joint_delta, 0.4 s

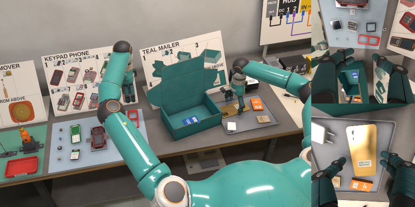R joints 108 56 -73 76 93 -89 36, 613 -195 38, 0 1 -100, 99 12 0, 82, tips 0 -50 145, 12 49 147, -12 49 147. L joints 131 58 -94 51 -70 97 20, 647 285 187, -1 0 -100, 100 -2 -1, 42, tips 0 30 145, 12 -29 146, -12 -29 146. Torso joints 381. Base. Camera -371 311 1096, 72 -9 -69, -19 -98 -6

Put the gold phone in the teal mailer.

R496492500491497503472499t500500500i500499500m500500500 L500500500500500500500501t500500500i500500500m500500500 B500500500
